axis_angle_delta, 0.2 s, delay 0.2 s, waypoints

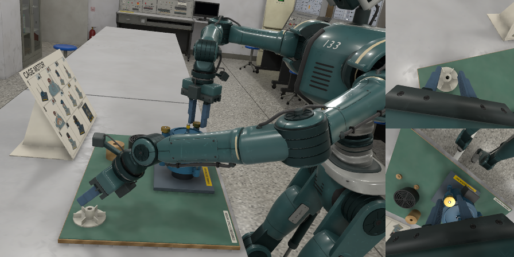R 410 -78 175, 0 0 -100, -74 67 0, 34. L 678 197 74, 61 -31 -73, -45 -89 0, 40. Base. Camera 571 962 540, -13 -93 -35, -99 10 11

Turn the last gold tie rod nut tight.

right position: 0.0 0.0 0.0; rotation: 0.00 -0.02 1.00 1.8; gripper: 1.1
left position: 0.0 0.1 0.0; rotation: 0.17 -0.40 -0.90 0.5
base: 0.0 -0.1 0.0
